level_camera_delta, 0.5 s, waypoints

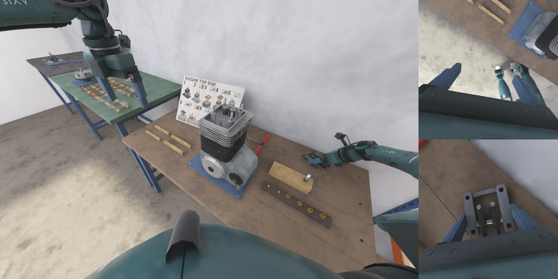R 559 565 458, -20 85 49, 94 2 35, 89. L -244 196 385, 0 100 0, 94 0 -34, 110. Base. Head -7 43. Camera 582, 0 68 73, 100 0 0

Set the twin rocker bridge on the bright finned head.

R477407498499510499490 B500500500 E501500
